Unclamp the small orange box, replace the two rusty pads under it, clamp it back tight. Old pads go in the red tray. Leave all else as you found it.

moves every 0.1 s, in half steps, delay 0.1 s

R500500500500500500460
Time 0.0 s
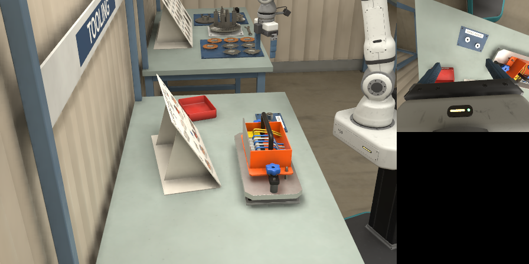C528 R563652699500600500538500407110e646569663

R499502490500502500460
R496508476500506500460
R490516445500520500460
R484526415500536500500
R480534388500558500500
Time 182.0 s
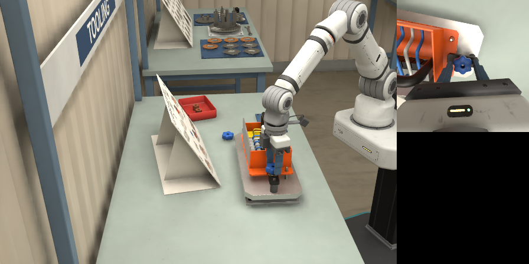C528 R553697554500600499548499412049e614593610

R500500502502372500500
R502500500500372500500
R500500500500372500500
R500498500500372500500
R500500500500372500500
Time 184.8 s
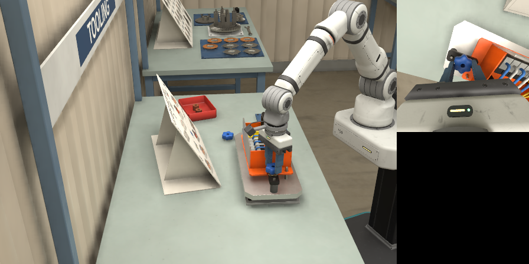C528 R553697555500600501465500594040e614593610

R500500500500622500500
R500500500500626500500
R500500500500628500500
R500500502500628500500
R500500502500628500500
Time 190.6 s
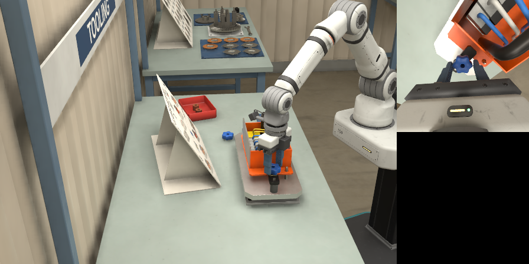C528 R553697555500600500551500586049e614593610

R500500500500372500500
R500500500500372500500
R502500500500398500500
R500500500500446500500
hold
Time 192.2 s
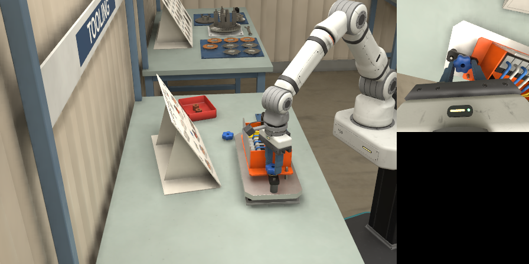C528 R553697554500600500473500596040e613593610

R500500500500620500500
R500500500500622500500
R500500500500624500500
R500500502500624500500
R502500502500622500500
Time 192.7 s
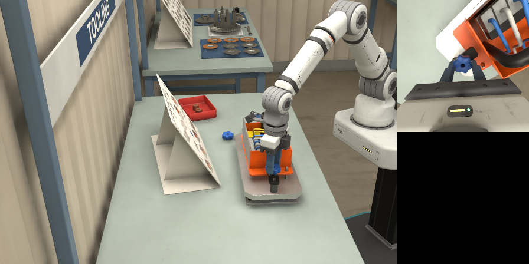C528 R553697554500600500570500571040e613593610

R502500502500622500500
R502500502500622500500
R502500502500622500500
R502500502500622500500
R502500502500624500500
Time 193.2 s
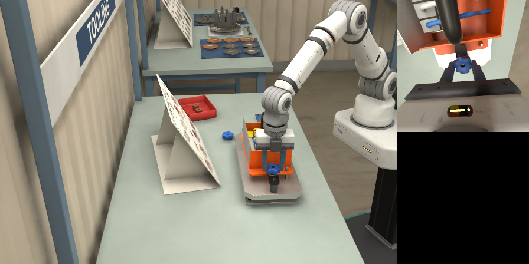C528 R553697554500600500597500475040e613593610

R502500502500624500500
R504500502500622500500
R504500502500622500500
R504500502500622500500
R504500502500622500500
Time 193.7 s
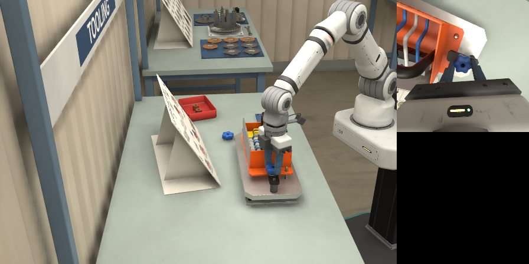C528 R553697554500600500525500403040e613593610

R504500500500622500500
R504500500500624500500
R504500500500624500500
R504500500500622500500
R504500500500604500500
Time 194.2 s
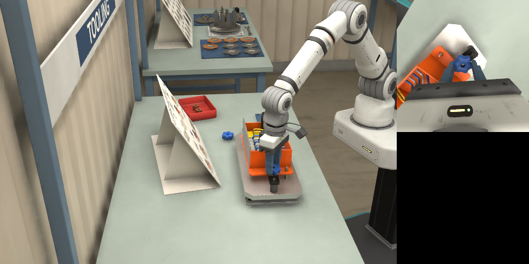C528 R553697555500600500428500431040e613593610

R504500500500574500500
R504500498500552500500
R504500498500542500500
R502500498500540500500
R502500498500538500500
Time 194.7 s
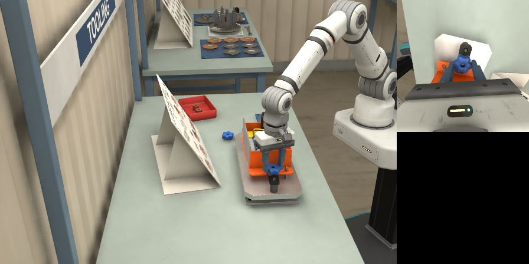C528 R553697555500600500403500475040e613593610

R502500498500538500500
R502500498500538500500
R502500498500540500500
R502500498500540500500
R502500498500540500500
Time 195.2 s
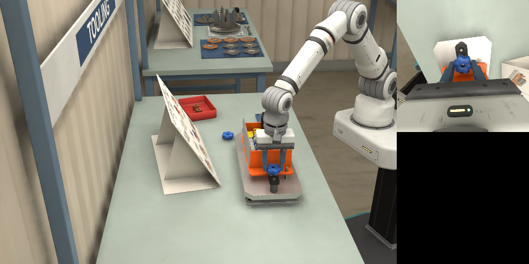C528 R553697555500600500400500508040e613593610

R502500498500540500500
R502500498500540500500
R502500498500540500500
R502500498500534500500
R502500498500526500500
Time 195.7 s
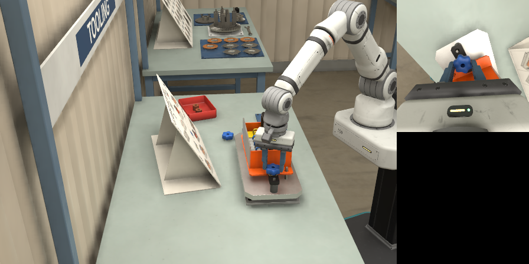C528 R553697555500600500408500539040e613593610

R500500500500492500500
hold
hold
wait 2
R500500500500498500515
hold
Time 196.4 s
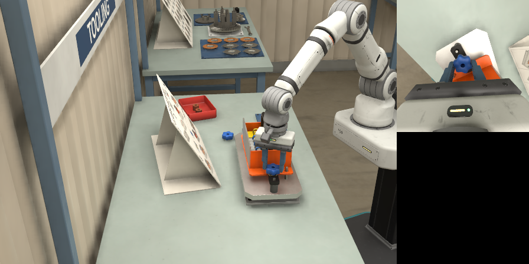C528 R553697555500600500407500537040e613593610

hold
hold
hold
hold
R500492500
R502476500
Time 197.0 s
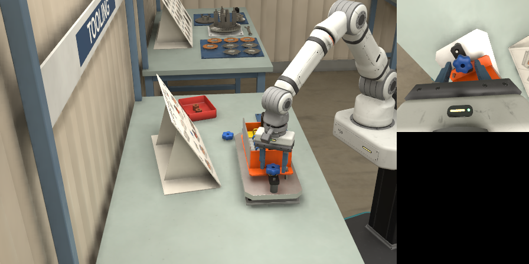C528 R553697555500600500407500536055e613593610

R502450502500494500500
R499418510500480500500
R498394528500464500500
R496386556500444500500
R494400586500426500500
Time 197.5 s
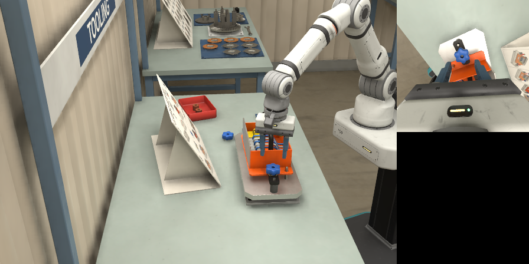C528 R553680558500600500402500520055e619586617

R489426616500410500500
R488452629500398500500
R490476636502390500500
R490494632502388500500
R488508627502386500500
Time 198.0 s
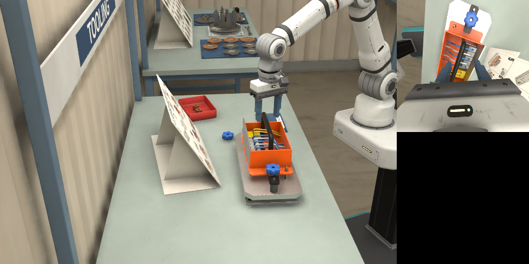C528 R550665587499600499420499441055e627576635

R489514624502386500500
R489520622502386500500
R489524620502386500500
R489532620502386500500
R489538618502386500500
